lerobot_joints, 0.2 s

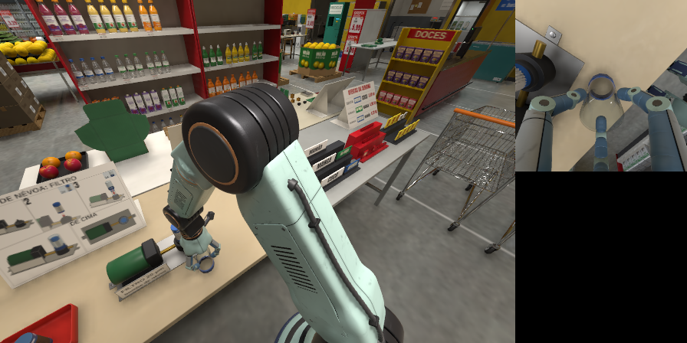R joints -18 26 119 -4 30 -162, 397 130 75, 0 0 -100, -100 -5 0, 51, tips 0 -33 147, 30 18 147, -28 16 147. Torso joints 306. Base. Camera 38 160 718, 61 -45 -65, -59 -80 0
{"j1.pos": -17.8, "j2.pos": 25.6, "j3.pos": 119.1, "j4.pos": -3.8, "j5.pos": 30.0, "j6.pos": -161.8, "grip.pos": 36, "thumb_x.pos": 0.0, "thumb_y.pos": -33.2, "thumb_z.pos": 147.1, "index_x.pos": 30.3, "index_y.pos": 17.9, "index_z.pos": 147.0, "middle_x.pos": -28.4, "middle_y.pos": 16.4, "middle_z.pos": 147.3, "t1.pos": 306.4, "forward.pos": 0.0, "left.pos": 0.0, "turn_left.pos": 0.0}

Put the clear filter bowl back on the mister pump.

{"j1.pos": -17.8, "j2.pos": 25.6, "j3.pos": 119.1, "j4.pos": -3.8, "j5.pos": 30.0, "j6.pos": -161.8, "grip.pos": 24, "thumb_x.pos": 0.0, "thumb_y.pos": -9.7, "thumb_z.pos": 137.0, "index_x.pos": 0.7, "index_y.pos": 0.3, "index_z.pos": 131.5, "middle_x.pos": 0.1, "middle_y.pos": -0.1, "middle_z.pos": 131.2, "t1.pos": 306.4, "forward.pos": -0.1, "left.pos": 0.1, "turn_left.pos": 0.0}
